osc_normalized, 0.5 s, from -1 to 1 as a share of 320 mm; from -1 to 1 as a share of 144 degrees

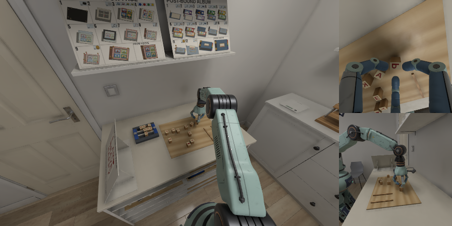R 591 -305 55, 0 0 -100, -85 -52 -1, 33, tips 0 -25 133, 21 12 133, -21 12 133. Base. Camera 47 178 722, 70 -29 -65, -39 -92 0

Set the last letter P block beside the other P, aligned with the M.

[0.003, -0.002, -0.031, -0.001, -0.003, -0.004, 0.53, 0.000, 0.000, 0.000, 0.000, 0.000, 0.000, 0.000, 0.000, 0.000, 0.000, 0.000, 0.000]
